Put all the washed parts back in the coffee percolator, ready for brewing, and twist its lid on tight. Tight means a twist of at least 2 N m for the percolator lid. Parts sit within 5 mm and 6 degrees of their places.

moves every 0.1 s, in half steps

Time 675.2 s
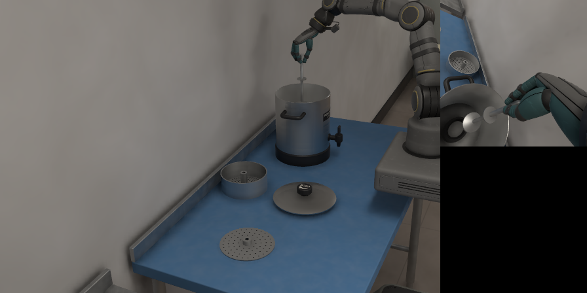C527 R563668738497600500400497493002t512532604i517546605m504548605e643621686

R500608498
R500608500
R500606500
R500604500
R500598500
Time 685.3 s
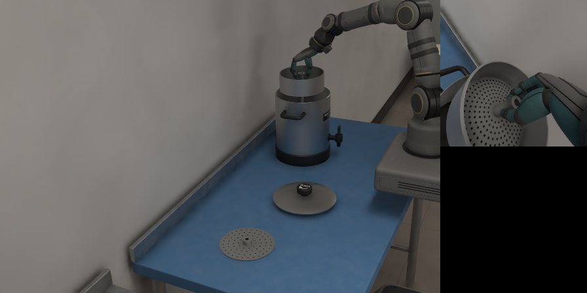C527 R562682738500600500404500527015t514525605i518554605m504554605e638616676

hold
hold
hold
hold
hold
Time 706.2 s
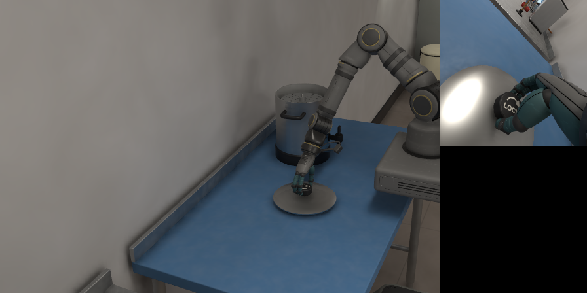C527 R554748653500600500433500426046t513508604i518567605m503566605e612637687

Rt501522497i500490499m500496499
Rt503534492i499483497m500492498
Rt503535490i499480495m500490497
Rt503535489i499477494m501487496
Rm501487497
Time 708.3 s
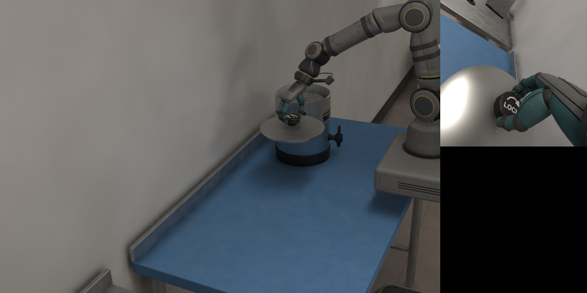C527 R546690672500600500410500456041t513512605i518566605m503566605e634612659

R507416624500536500500
R517436634500534500500
R527456641500534500500
R533470645500534500500
R539482649500536500500
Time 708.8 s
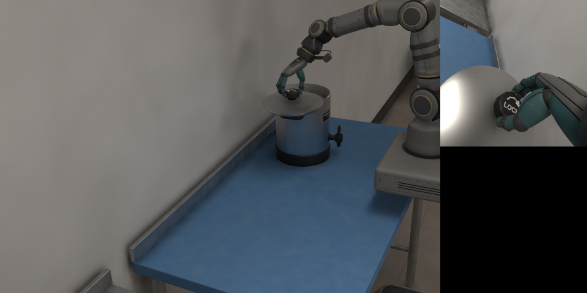C527 R549679697500600500403500477041t513512605i518566605m503566605e636612662

R543490647500536500500
R547498647500534500500
R547504645500532500500
R547512641500528500500
R545516631500522500500
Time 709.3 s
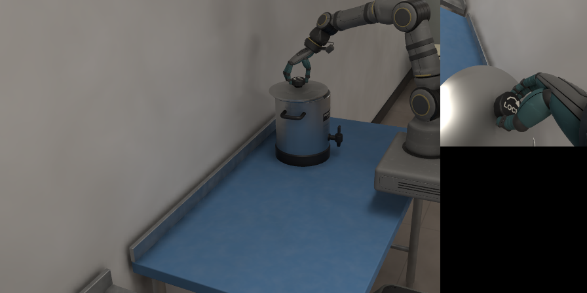C527 R558680725500600499400500498041t513512605i518566605m503566605e634615670

R538516609502514500500
R530516583
R519510552502504500500
hold
hold
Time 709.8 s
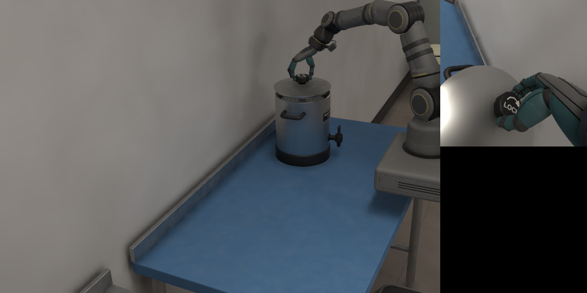C527 R562682738500600500400500503041t513512605i518566605m503566605e632619677

hold
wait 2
R498506502
R498514502
R498522502
R500524502
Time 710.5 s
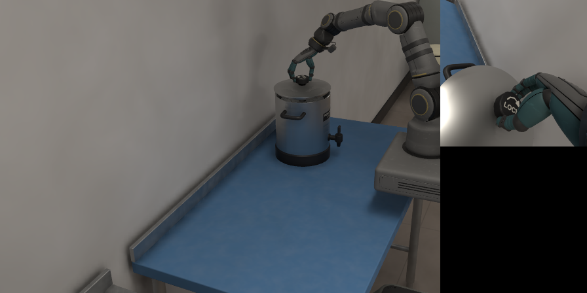C527 R562684738500600500400500503041t513512605i518566605m503566605e632619678

R500524502
R500522500
R500516500
hold
hold
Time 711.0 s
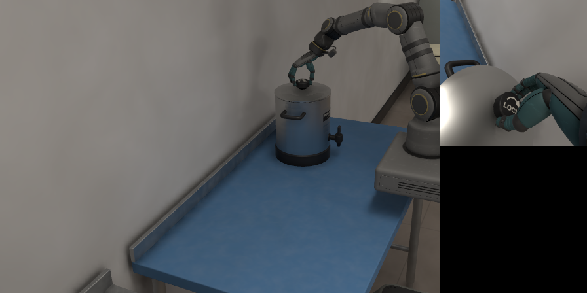C527 R562688738500600500400500503041t513511605i518565605m503565605e632619679

hold
R498504502500510500500
R498504502500522500500
R498504502500536500500
R498506504500546500500
R498506504500554500500
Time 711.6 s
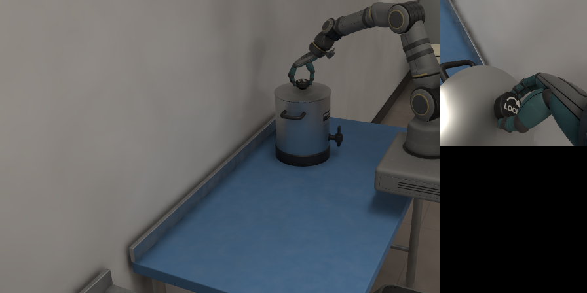C527 R562688738500600500401500517041t510511604i518565605m504565605e632618676

R500506504500556500500
R500506504500558500500
R500506506500558500500
R502504506500558500500t508536490m500488497
R502506506500558500500
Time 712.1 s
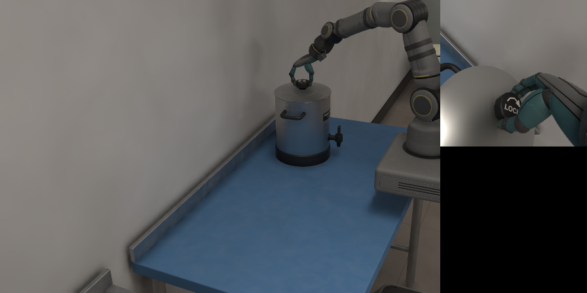C527 R562688738500600500414500550041t509511604i518565605m504565605e632615669

R502506504500558500500
R502506504500558500500t509536489
R502506504500558500500
R502506504500558500500
R502504504500560500500
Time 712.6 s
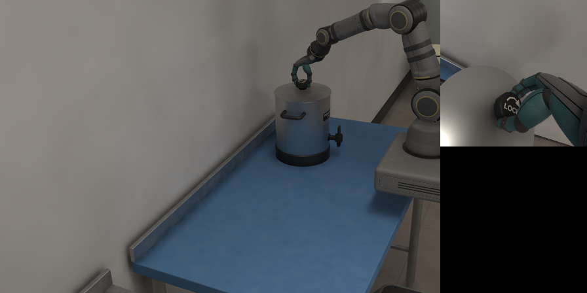C527 R562688738500600500437500578041t511511604i518565605m504565605e629615664

R504504502500558500500
R504504502500554500500
R504504502500546500500
R504504502502534500500
Rt509536489m499488497
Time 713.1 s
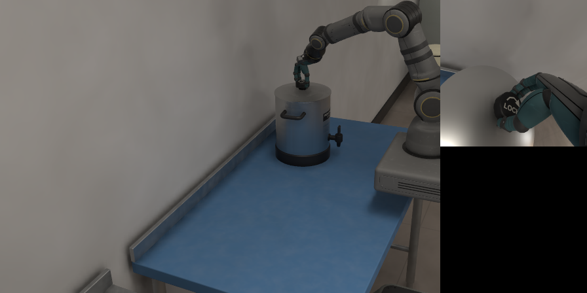C527 R562688739500600500465500593041t511511604i518565605m504565605e625615661

hold
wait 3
R502506502t509532491i498482496m500491498
Rt509527495i498489498m500492498
Rt507504502i499511499m500505499
Rt503479499i500532492m500522497
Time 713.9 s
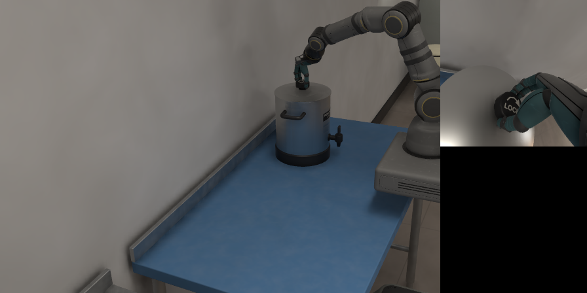C527 R563688738500600501468499595043t512511605i518567605m504567605e624616660

Rt504460486i500540486m500538489
Rt499462484i500532487m500538487
Rt496478488i500516491
Rt498489491i500507495
Rm500504497
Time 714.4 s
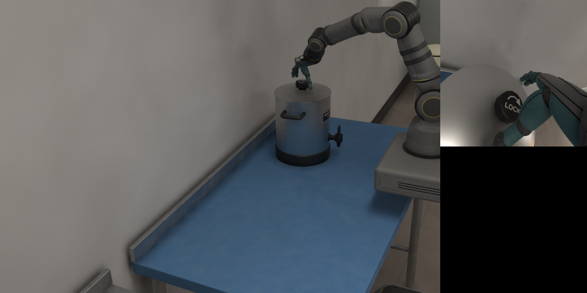C527 R563689739500600501469499595080t512471592i518608591m503609592e624616660

R500498498m500501499
R500498484508500502500
R499496466516500504500
R497498454526500507500
R495500450530500509500e521486448
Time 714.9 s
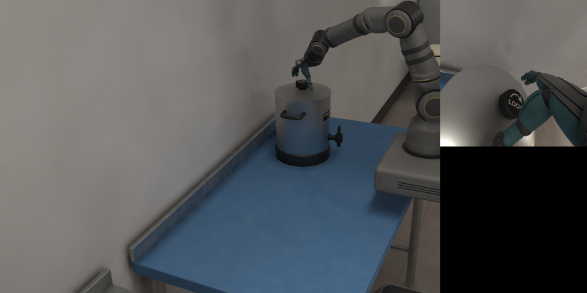C527 R563688735498600507469493595080t513469590i518610589m503611591e626614657

R495508456532500511500e511490452
R495516466528500509500e501496458
R495526476518498508500e489502468
R498530488
R498524494
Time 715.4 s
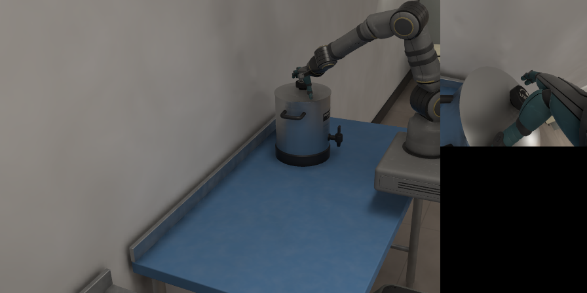C527 R562691729493597523470476592080t513469590i518610589m503611591e626614649

hold
hold
hold
hold
R500502502
R500506502
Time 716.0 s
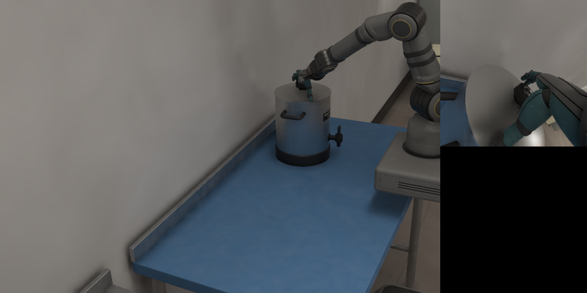C527 R562693729492597524469475592080t513469590i518610589m503611591e625614648

R502512502
R502516502502500500500
R502516500504500502500t499500499
R500516500508500502500
R500518502510500504500t499500500
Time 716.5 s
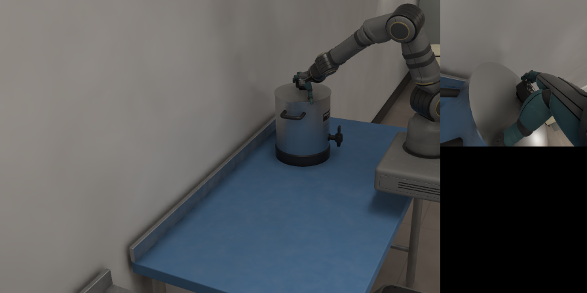C527 R562695728492596525470474592080t514468588i518610589m503611591e623615647

R500518502512500504500
R498520504512502504500
R494522506512510502500
R490522508510518502500
R486522510510526502500
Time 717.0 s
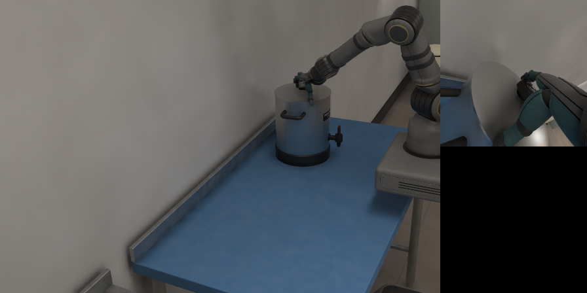C527 R562696728491596527474472592080t512468588i518610589m505614589e621616645

R484524512510528500500t499501502m498496502
R484526512510530500500m497495502
R484528514510532500500i499499501m497494502
R484528514512532500500t505501502m497494503
R484530516512534500500t507501502i499499501m497493503
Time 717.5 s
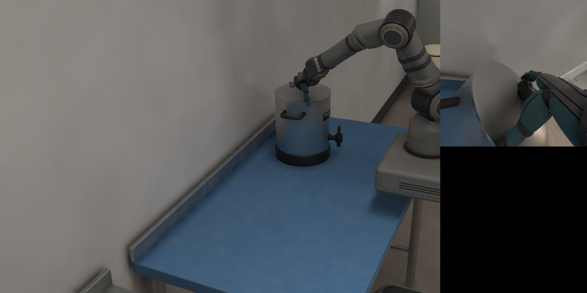C527 R560696728497596528489472595080t505469588i518610589m505613589e617618645

R486530516512534500500t509501502m496493503
R486530518512536502500i499499501m496492504
R486532518512536502500
R488532518512536502500t516501503m495491504
R488532518512536502500t519501503m495491505
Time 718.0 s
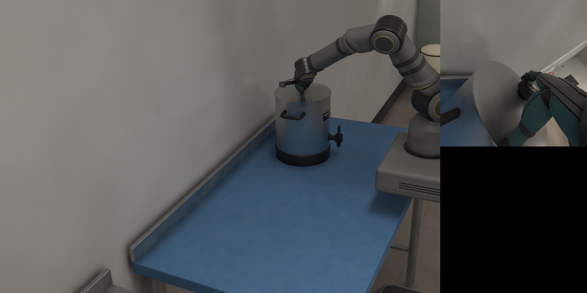C527 R558696728503596528506472596080t501469587i518611589m505613589e611622646

R490534520512536500500t521501503m495490505
R488534520512538500500t523501503i498498502m494489505
R490534520512538500500t525501503
R490534522512540500500t527501503m494488506
R492534522512540500500t523502503
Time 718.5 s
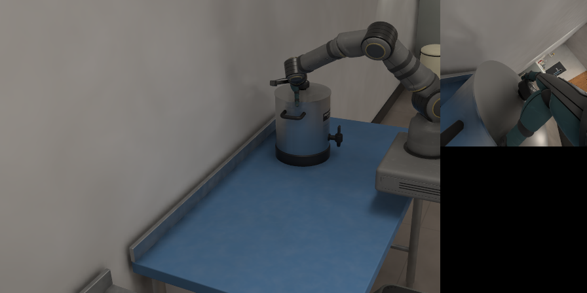C527 R557696729508596526522472593080t506468588i518611589m505613589e605626647

R492534522512540500500t523502503i499497502m493487506
R492536522512540500500t523503503m493487506
R495536524512542498500i499496502
R497536524512542498500m493486507
R498534522512542496500t519504502m493485507
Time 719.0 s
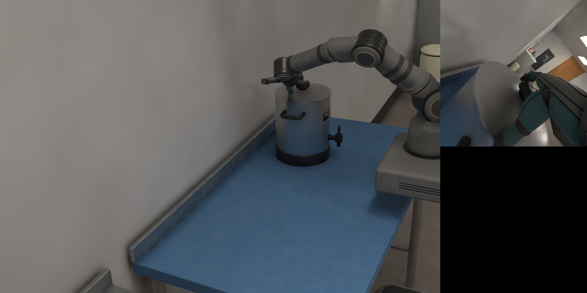C527 R554697731512596525539472588080t512468589i518609591m505613589e599632650

R500536522512540496500
R502536520512534496500i498499500
Ri498500500m491485506
Ri498501500
Rt523504501i498501500m490484507
Rt524504501
Ri498500500
Rm489483507
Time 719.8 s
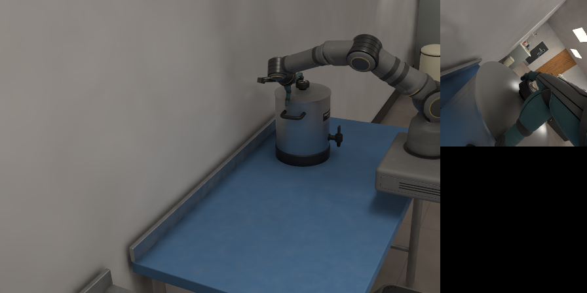C527 R554697731515596524546472584080t509468588i518610590m507612590e596636652

R510536512510510496500t525505502
R512536506510500496500i498500500m488483507
R514536502510492496500t525505501i498500499
R516536498510488496500t524506501m488482507
R514536498510490496500
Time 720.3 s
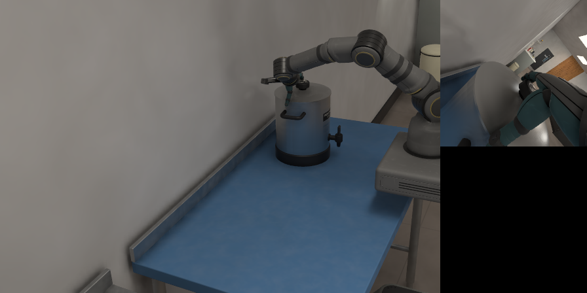C527 R555697731512596526537472589080t522467588i517610589m504611590e599633650

R514534498510494496500t518506501
R510526500510500496500t512507502
R506518500t508507503i500501500
R504506500t504507504
R504492498t501507505
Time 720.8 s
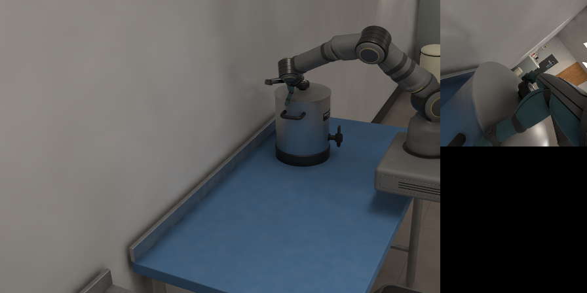C527 R556696731510596527531471590080t530467586i517611589m502610592e602630648

R504470498t499507505i501499500
R504444496t498507506
R502414492502502500500t496506505m493487503
R500392492496492502500t494504504i501500500
R500386492490484504500t490497499m500500498
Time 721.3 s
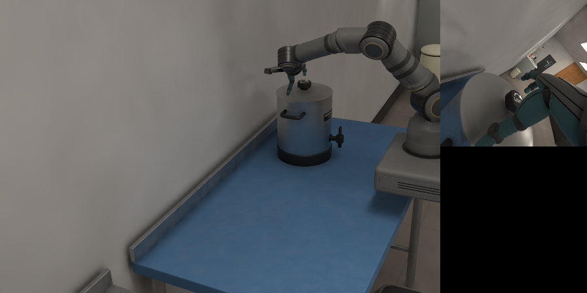C527 R556684730511596527531471590080t525474592i518610589m493595596e605626648

R502390498486480506500t488495497m506512496
R502408500488482504500t490495497m507514496
R502428500490486504500m506511497
R500454500m505505498
hold
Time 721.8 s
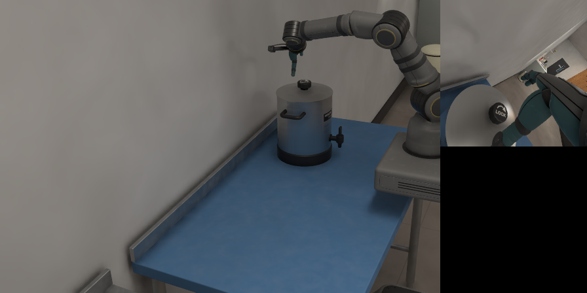C527 R556669729505598521523478595080t513469589i518610589m502610591e614619650

hold
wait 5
R500502504
hold
hold
hold
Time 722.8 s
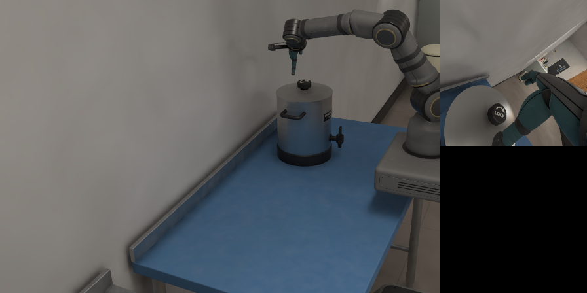C527 R556668729505598521523478595080t513469589i518610589m503611591e614619650

hold
hold
hold
hold
hold
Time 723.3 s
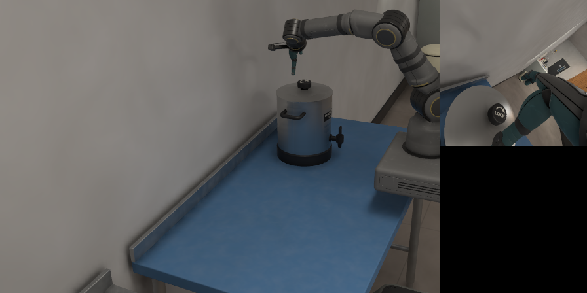C527 R556668729505598521523478595080t513469589i518610589m503611591e614619650

hold
hold
hold
hold
hold
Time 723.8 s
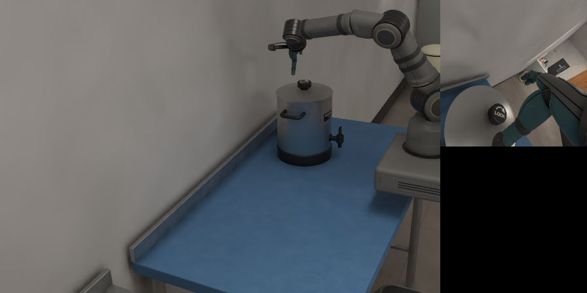C527 R556668729505598521523478595080t513469589i518610589m503611591e614619650

done
